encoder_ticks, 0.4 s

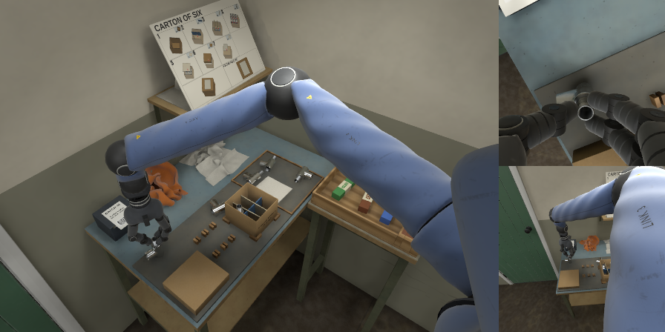R joints 97 8 -115 78 -68 12 -97, 850 54 100, 0 0 -100, -22 -97 0, 8, tips 0 -15 176, 15 16 177, -15 15 178. Torso joints 749. Base. Camera 147 194 988, 60 -45 -67, -60 -80 0
3153,2145,742,2935,1270,2179,945,8,0,-15,176,15,16,177,-15,15,178,749,0,0,2048

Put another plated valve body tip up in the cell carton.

3171,2155,753,2948,1255,2189,959,0,0,-6,172,15,9,175,-15,7,175,749,0,0,2048
